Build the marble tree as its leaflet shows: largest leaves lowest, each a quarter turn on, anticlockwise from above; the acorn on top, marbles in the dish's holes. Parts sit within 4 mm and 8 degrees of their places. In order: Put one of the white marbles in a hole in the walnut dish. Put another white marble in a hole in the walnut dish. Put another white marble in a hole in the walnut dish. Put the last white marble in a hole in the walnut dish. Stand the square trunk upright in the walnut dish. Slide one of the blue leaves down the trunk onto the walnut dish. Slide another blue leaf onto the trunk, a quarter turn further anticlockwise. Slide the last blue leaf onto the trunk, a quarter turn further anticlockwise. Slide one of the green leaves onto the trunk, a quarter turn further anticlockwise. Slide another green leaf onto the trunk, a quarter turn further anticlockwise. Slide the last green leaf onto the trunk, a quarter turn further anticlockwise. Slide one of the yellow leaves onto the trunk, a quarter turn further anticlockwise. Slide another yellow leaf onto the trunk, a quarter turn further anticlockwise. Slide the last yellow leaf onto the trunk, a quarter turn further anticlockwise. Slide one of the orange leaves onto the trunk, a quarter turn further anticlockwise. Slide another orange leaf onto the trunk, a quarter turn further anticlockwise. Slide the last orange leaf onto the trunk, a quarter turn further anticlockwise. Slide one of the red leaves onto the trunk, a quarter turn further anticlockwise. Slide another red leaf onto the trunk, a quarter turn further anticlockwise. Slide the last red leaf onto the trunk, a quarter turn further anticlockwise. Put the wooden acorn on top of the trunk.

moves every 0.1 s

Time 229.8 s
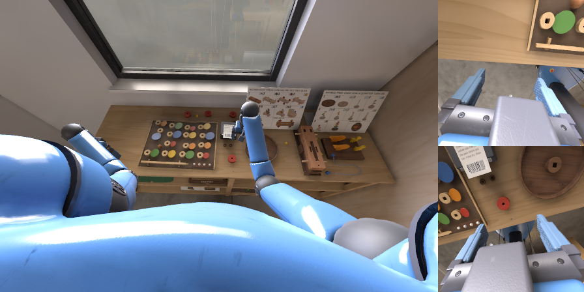C562 R532676354500600500599500485094e546641279 L348686333500600500599500485094e409637283

hold
R500502500 L500502500
R500508500e500509500 L500508500e500509500
R500517500e500518500 L500516500e500518500
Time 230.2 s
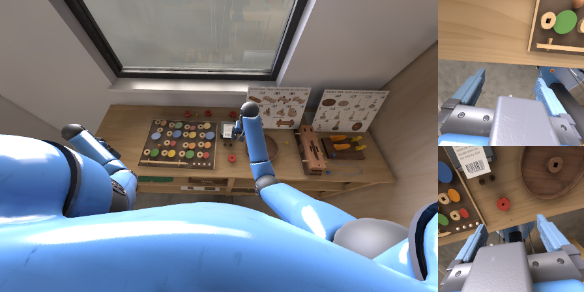C562 R532676354500600500599500485094e546639279 L348686334500600500599500485094e409636284

R500523500e500522499 L501523500e500522500
R500525500e500521499 L500525500e501521499
R500523500e500521499 L500524500e500520500
R500520500e500520500 L500521500e500520500
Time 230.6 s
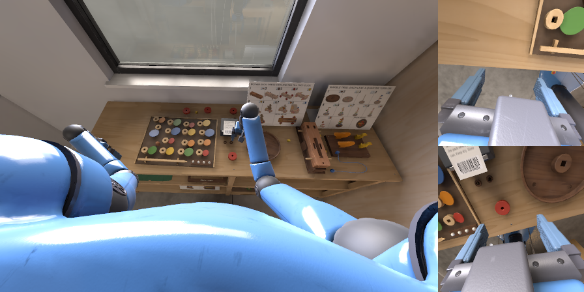C562 R532677354500600500599500485094e546640278 L348688333500600500599500485094e409636283

R500519499e500520500 L500519500e500520500
R500519499e500520500 L500519499e500520500
R500517500e500520501 L500517499e500520500
R500511500e500518502 L500511500e500518500
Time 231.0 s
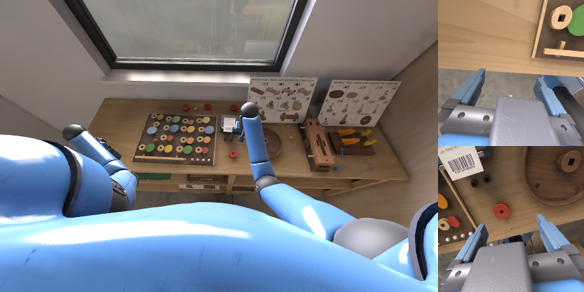C562 R532676354500600500599500485094e546640278 L348687333500600500599500485094e409636283

R500504500
hold
hold
hold
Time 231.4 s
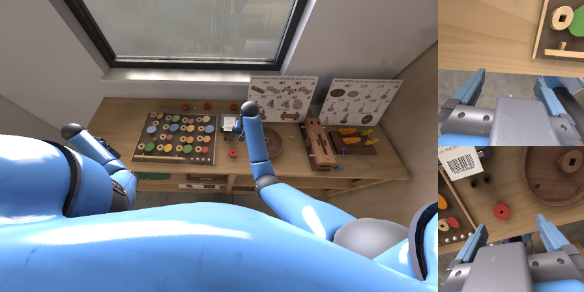C562 R532675354500600500599500485094e546641279 L348686334500600500599500485094e409637283

hold
R494503498500499500460
R486507495499497500460
R473512491499494500460
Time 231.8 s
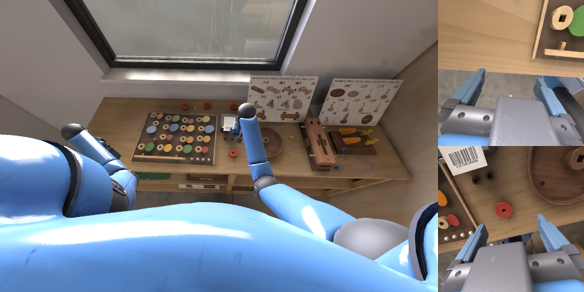C562 R527678352500600499599500488094e545641278 L348686333500600500599500485094e409637283

R461516488499491500500
R452520485499489500500
R446522483499488501500
R443522482499488501460
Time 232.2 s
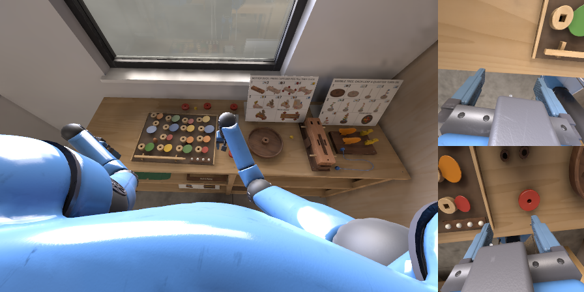C562 R505687346500600497600500505067e538641275 L348686333500600500599500485094e409637283

R444522483501488501460
R451522485502489501463
R459522487502492501500
R474519492501495501500
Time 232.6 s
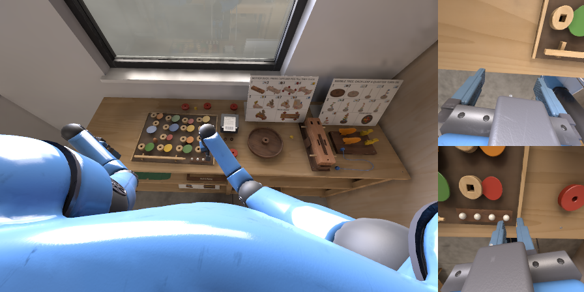C562 R485697339501600499598500519023e530640273 L348686333500600500599500485094e409637283

R488514496
R496508499
hold
hold
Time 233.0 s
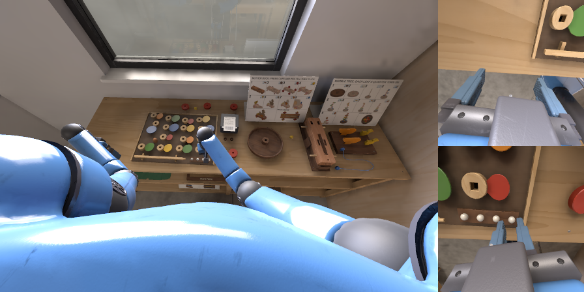C562 R483700339500600499598500520023e528640273 L348686333500600500599500485094e409637283

hold
R500504500
R500509500
R500515501
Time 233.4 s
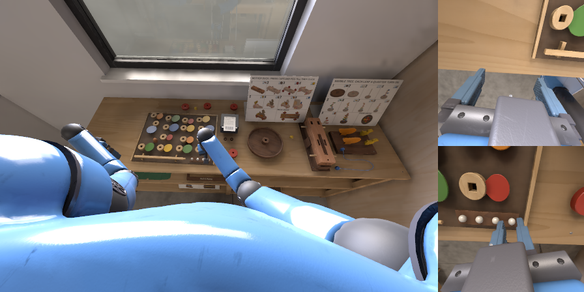C562 R483703339500600499598500520023e528640273 L348686333500600500599500485094e409637283

R500519501
R500517500
R500511500501500500500
R500505500
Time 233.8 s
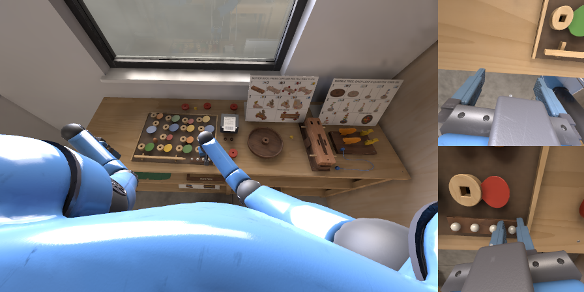C562 R483709339500600500598500520023e528639274 L348686333500600500599500485094e409637283

hold
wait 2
R500500500500500500477
hold
hold
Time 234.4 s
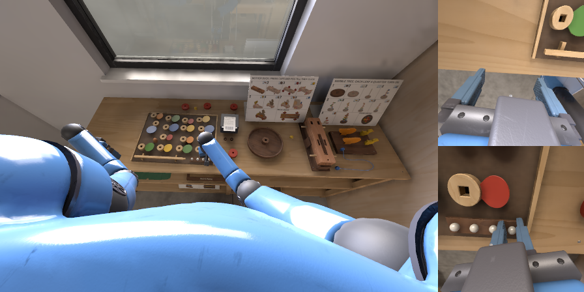C562 R483709339500600500598500520015e528639274 L348686333500600500599500485094e409637283

hold
hold
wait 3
R500496500
R500489500
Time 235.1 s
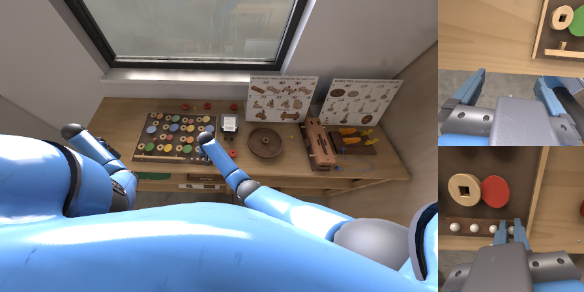C562 R483709339500600500598500520014e528639274 L348686333500600500599500485094e409637283

R503481500
R508475501
R522475503499502500500
R541477505498504499500
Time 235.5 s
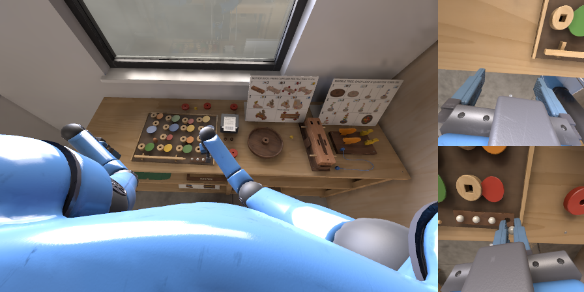C562 R488699340500600500598500519014e531641273 L348686333500600500599500485094e409637283

R555482507498505499500
R562488508498506500500
R565492507499507500500
R566494507500507499500
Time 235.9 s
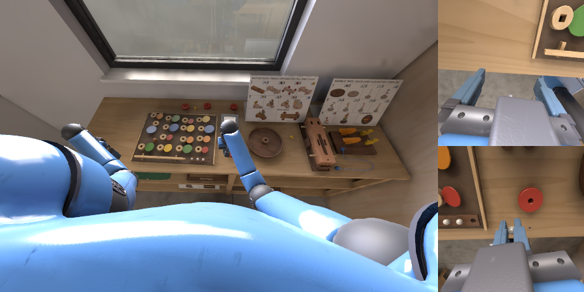C562 R513693343499600498599501510014e541644270 L348686333500600500599500485094e409637283

R566495507500507499500
R566496507500507499500
R566497507500507499500
R567496507500507499500
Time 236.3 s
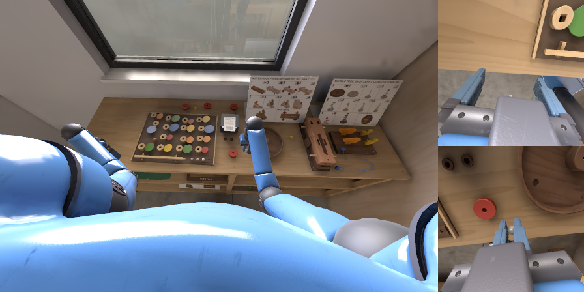C562 R542691346499600498600501500014e551646269 L348686333500600500599500485094e409637283

R567497507500507499500
R567500507501507499500
R562505506501506499500
R555511505501505499500
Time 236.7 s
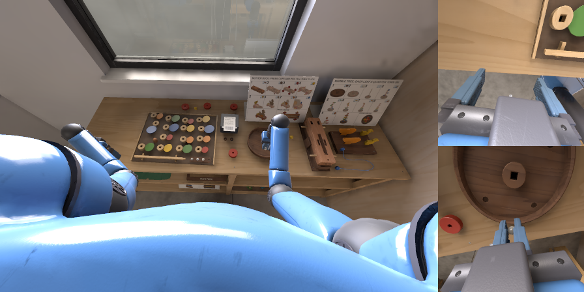C562 R570691349499600499599501490014e559644271 L348686333500600500599500485094e409637283

R541515504501504499500
R523515502
R509511501501501499500
R503505500
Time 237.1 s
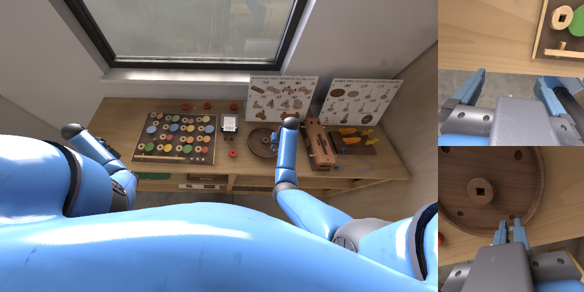C562 R582697350500600500599500486014e563644272 L348686333500600500599500485094e409637283

hold
hold
hold
R500505500
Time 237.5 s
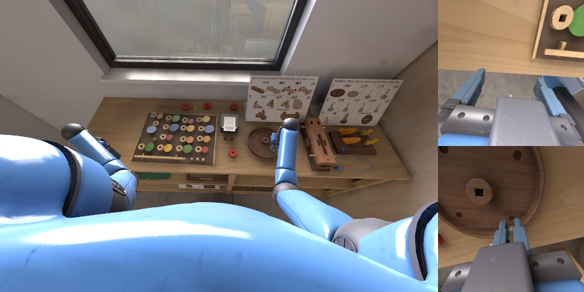C562 R582697350500600500599500486014e563644272 L348686333500600500599500485094e409637283

R500511500
R500516500
R500519501
R500517500
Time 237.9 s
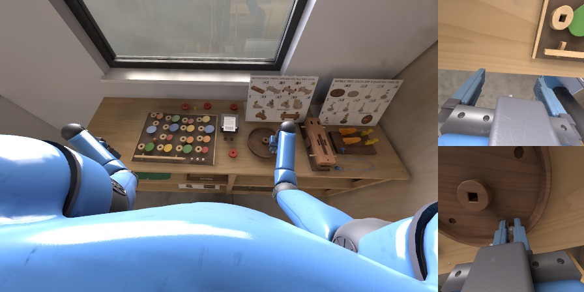C562 R582705350500600500599500486014e563644272 L348686333500600500599500485094e409637283

R500513500
R500507500
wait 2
R500499500500500500510
R500500499500500500509
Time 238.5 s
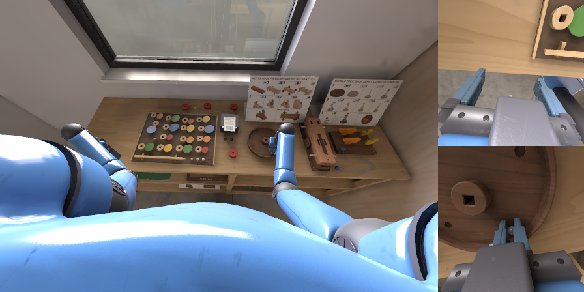C562 R582707350500600500599500486014e563644273 L348686333500600500599500485094e409637283

hold
hold
hold
hold
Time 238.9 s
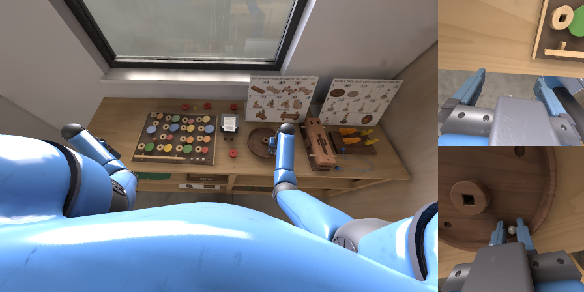C562 R582707350500600500599500486023e563644272 L348686333500600500599500485094e409637283

R500498500
R500493500
R500486500
R496480500
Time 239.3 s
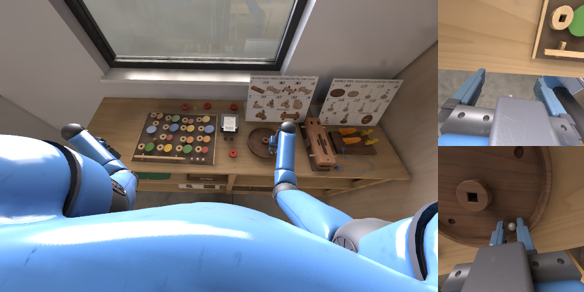C562 R582703350500600500599500486023e563644272 L348686333500600500599500485094e409637283

R490476499499499500500
R474476498499498500500
R458479497499496500500
R446485496498495501500
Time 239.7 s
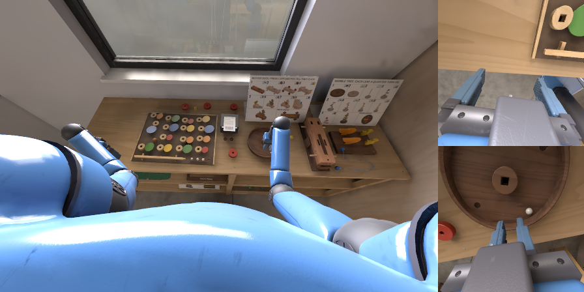C562 R568693349500600499599500490023e559645271 L348686333500600500599500485094e409637283

R439490495498495501500
R437494494499494500500
R437497494499494500500
R437499494499494501500
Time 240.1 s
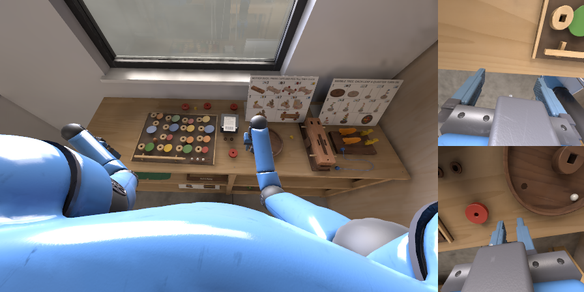C562 R541691347501600497600499499023e551645270 L348686333500600500599500485094e409637283

R437499494500494501500
R436499494500494501500
R436499494500494501500
R436499494500494501500
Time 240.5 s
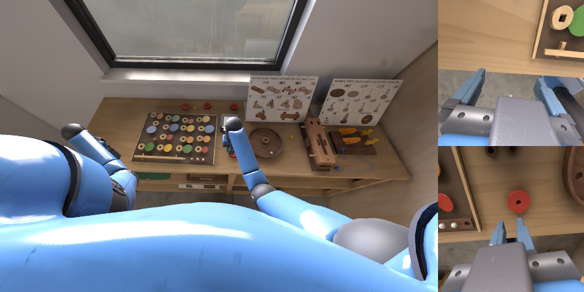C562 R513691344501600497600500508023e542644271 L348686333500600500599500485094e409637283

R436500494500494501500
R436502494501494501500
R439505493501494500500
R446510493501494501500
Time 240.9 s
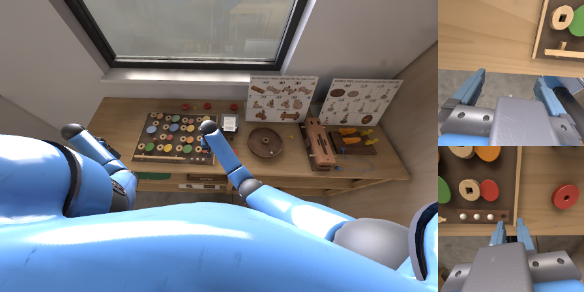C562 R485692341501600498599499517023e530639275 L348686333500600500599500485094e409637283

R455515495502496501500
R472516497502498501500
R487514498501499501500
R496508500500499501500
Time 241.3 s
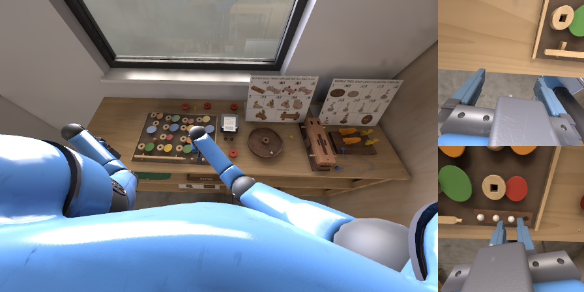C562 R475699340501600500598500520023e523636276 L348686333500600500599500485094e409637283

hold
hold
hold
R500505499
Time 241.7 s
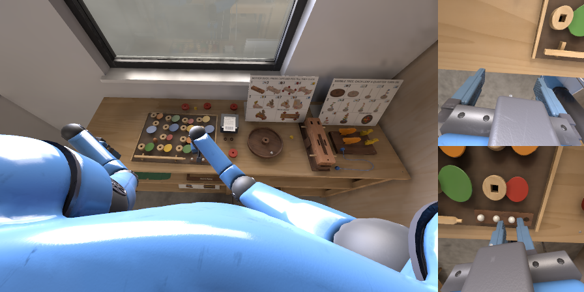C562 R474699340500600500598500521023e523636277 L348686333500600500599500485094e409637283

R500511499
R500516500
R500519500
R501518500
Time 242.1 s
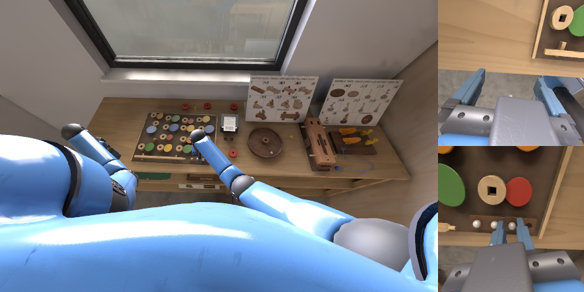C562 R474707340500600499598500521023e522636277 L348686333500600500599500485094e409637283

R501513500
R500506500
hold
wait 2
R500499499500500500477
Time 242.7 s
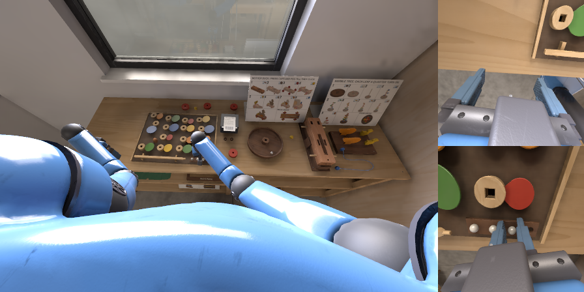C562 R474709340500600500598500521023e522635278 L348686333500600500599500485094e409637283

hold
hold
R501500500
hold
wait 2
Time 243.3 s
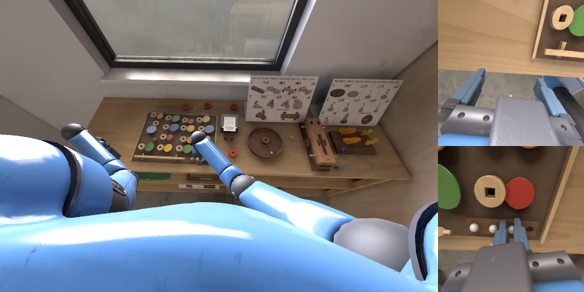C562 R474709340500600500598500521014e522635278 L348686333500600500599500485094e409637283

hold
R500497500
R500491500
R502484501
R505478503501500500500
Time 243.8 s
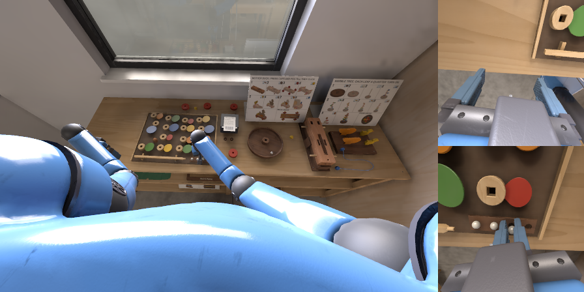C562 R475705340500600500598500521014e523636277 L348686333500600500599500485094e409637283

R514476508502499500500
R528476516503498501500
R541481523505497501500
R549487528507497501500
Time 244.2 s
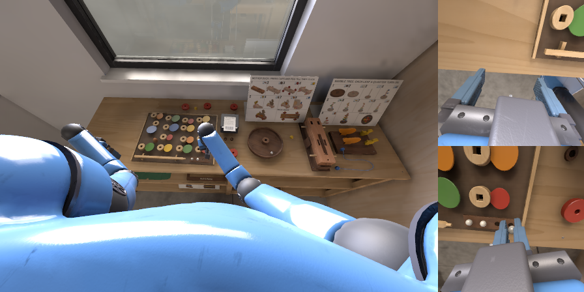C562 R486695347498600505597500524014e530639276 L348686333500600500599500485094e409637283

R553492530508497502500
R554494530508497502500
R554495530509497502500
R553496530510497502500
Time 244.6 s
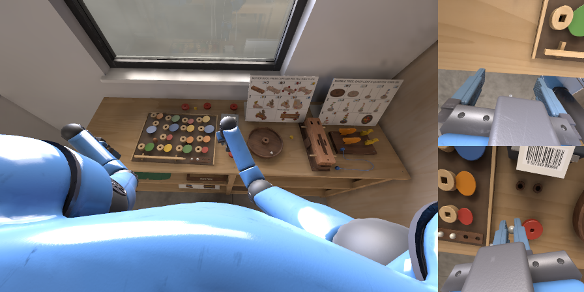C562 R510692360494598517596501528014e540642275 L348686333500600500599500485094e409637283

R553497529510497502500
R554496530510497503500
R554496529510498503500
R554497529510498503500
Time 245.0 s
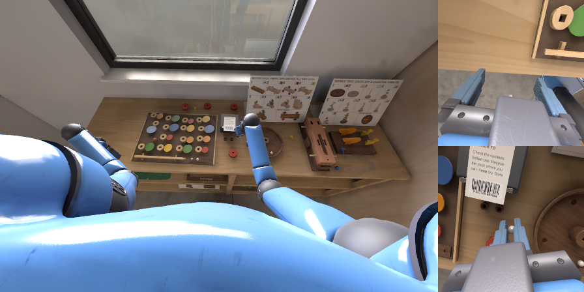C562 R534691373489594531595500532014e549643275 L348686333500600500599500485094e409637283

R554498529510498503500
R554500529510498504500
R549505526510498503500
R542511522509498503500
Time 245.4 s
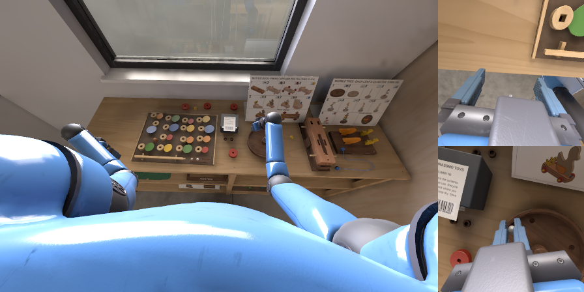C562 R557692385483588544593500536014e559641280 L348686333500600500599500485094e409637283

R530514515506499502500
R516514508503500501500
R505510503502500500500
hold
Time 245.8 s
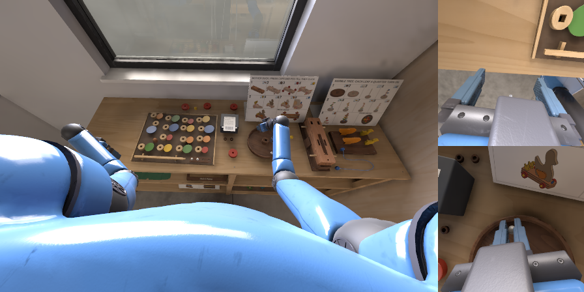C562 R566697390480585549593500537014e562639282 L348686333500600500599500485094e409637283

hold
hold
R500500500
R500502500
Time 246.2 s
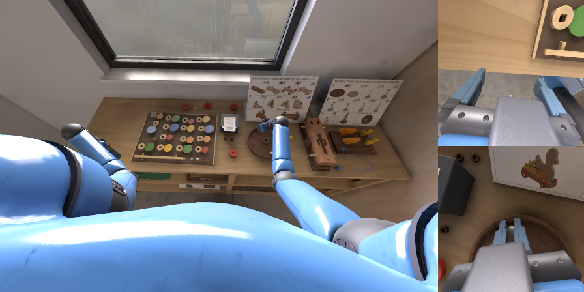C562 R566697389481585549593500537014e563639282 L348686333500600500599500485094e409637283

R500505500
R500510500
R500515500
R500515500
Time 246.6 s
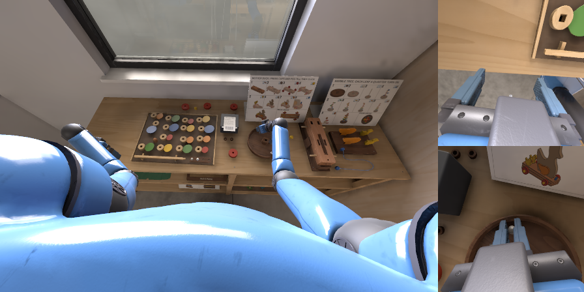C562 R566702390480585549593500537014e563638283 L348686333500600500599500485094e409637283

R500512500
R500507500
hold
hold
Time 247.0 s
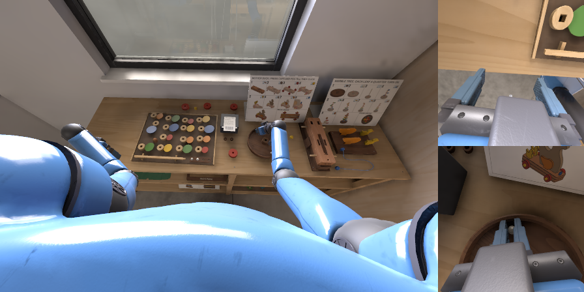C562 R566706390480585549593500537014e563638284 L348686333500600500599500485094e409637283

hold
R500500499
R500500499500500500510
R500500500500500500509
R500499500
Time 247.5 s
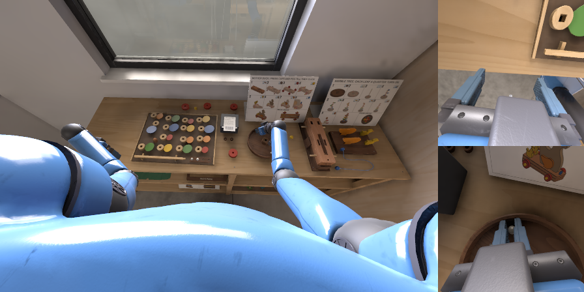C562 R566706390481585549593500537022e563638284 L348686333500600500599500485094e409637283

hold
hold
R500500500
R500496500
R500489500
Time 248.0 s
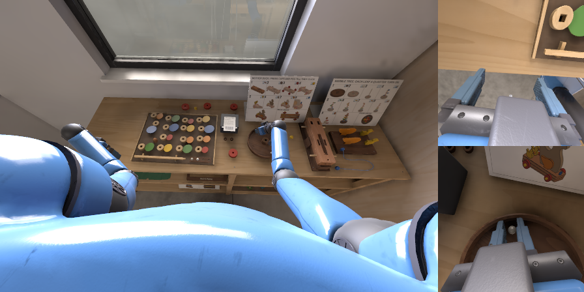C562 R566705389480585549593500537023e563638284 L348686333500600500599500485094e409637283

R498482499
R495477497499501500500
R484475492496501499500
R467477484493501498500
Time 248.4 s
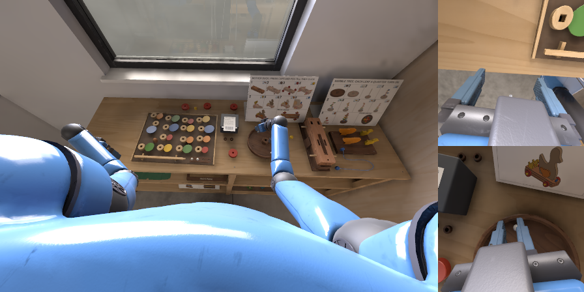C562 R562696388481586547593500536023e561640281 L348686333500600500599500485094e409637283

R454482478491501497500
R446489473490501496500
R442493471490502496500
R441497470489502497500
